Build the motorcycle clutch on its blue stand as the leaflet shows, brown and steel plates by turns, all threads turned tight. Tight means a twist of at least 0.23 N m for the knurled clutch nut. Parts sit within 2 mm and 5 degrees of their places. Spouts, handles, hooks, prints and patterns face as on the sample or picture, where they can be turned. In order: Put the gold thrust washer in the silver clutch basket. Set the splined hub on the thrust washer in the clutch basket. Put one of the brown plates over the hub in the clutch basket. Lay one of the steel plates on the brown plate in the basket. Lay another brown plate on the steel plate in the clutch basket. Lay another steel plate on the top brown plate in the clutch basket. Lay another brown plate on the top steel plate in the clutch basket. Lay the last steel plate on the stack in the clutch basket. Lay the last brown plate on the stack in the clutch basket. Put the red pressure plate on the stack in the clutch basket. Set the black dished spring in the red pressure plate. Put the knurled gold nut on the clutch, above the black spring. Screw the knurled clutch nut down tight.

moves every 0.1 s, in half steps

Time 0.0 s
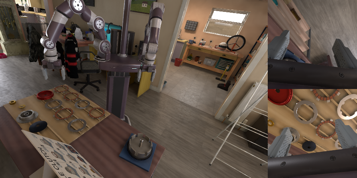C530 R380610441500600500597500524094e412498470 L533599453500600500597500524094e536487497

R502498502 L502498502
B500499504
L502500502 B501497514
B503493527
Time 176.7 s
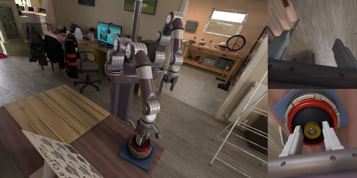C530 R529641358500600500426500432043e507537405 L573608439500600500589500545094e565496483

R496498504
R498498504
R500498502500490502500
R500498502500450502500
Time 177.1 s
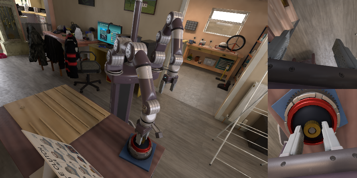C530 R528641358500600500432500426041e507537405 L573608439500600500589500545094e565496483

R500498502500410500500
R500498502500392498500
R500498502500388500500
R498498502500388500500
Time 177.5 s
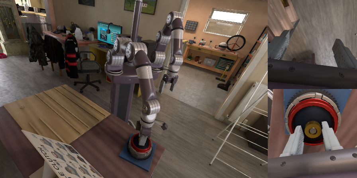C530 R528641358500600500506500400041e507537405 L573608439500600500589500546094e565496483

R500498502500390500500
R500498502500390500500
R500498502500388500500
R498498502500388500500
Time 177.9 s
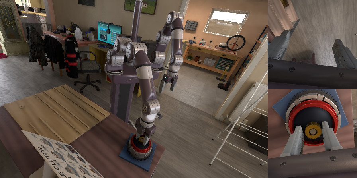C530 R529641358500600500578500438041e507537405 L573608439500600500589500546094e565496483

R498498502500390500500
R500498502500390500500
R500498502500390500500
R500498502500388500500
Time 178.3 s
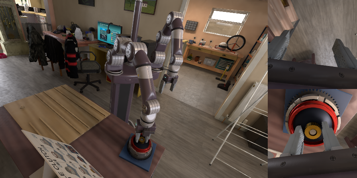C530 R528641358500600500599500516041e507536405 L573608439500600500589500546094e565496483

R498498502500388500500
R498498502500390500500
R500498502500390500500
R500498502500390500500
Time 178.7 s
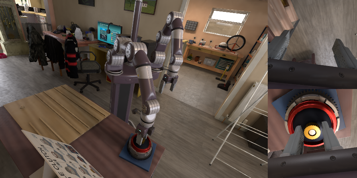C530 R528641358500600500554499584041e507537405 L573608439500600500589500545094e565496483

R500498502500390500500
R498498502500388500500
R498498502500388500500
R500498502500390500500
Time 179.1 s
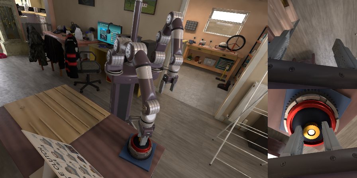C530 R528641358500600501474499596041e507537405 L573608439500600500589500545094e565496483

R500498502498400500500
R500498502498440500500
R500498502500480500500
hold
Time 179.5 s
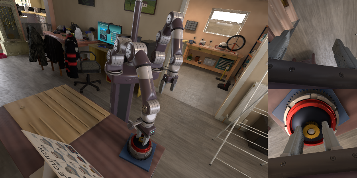C530 R529641358500600501440500580041e507537405 L573608439500600500589500545094e565496483

R498498500500500500460
hold
R500498502
hold
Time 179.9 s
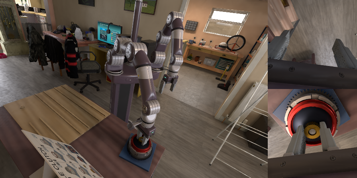C530 R529641358500600500440500580033e507537405 L573608439500600500589500546094e565496483

R498498506500512500500
R498498506500552500500
R498498506500592500500
R498498504500608500500
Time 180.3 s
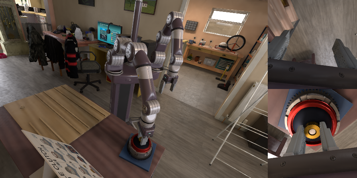C530 R529641358500600500482500598033e507537405 L573608439500600500589500546094e565496483

R498498504500612500500
R498498504500612500500
R498498504500612500500
R498498504500612500500
